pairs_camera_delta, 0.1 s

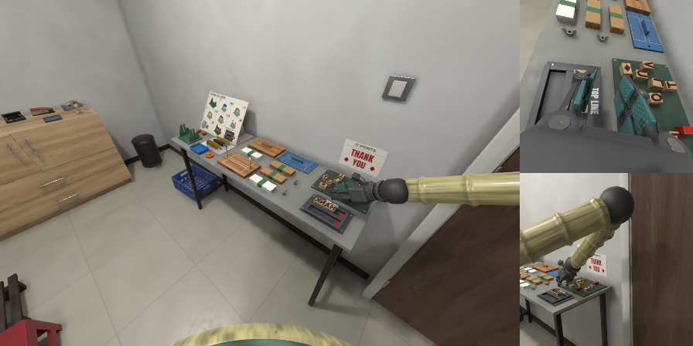R 338 83 812, -46 10 88, 81 -36 46, 41. Base. Camera 641, 0 -79 -61

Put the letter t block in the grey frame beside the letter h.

position x=+12 y=-16 z=+15 rotation rx=+0.5 ry=+7.9 rz=+6.2 | base forward=+0 left=+0 turn_left=+0.0
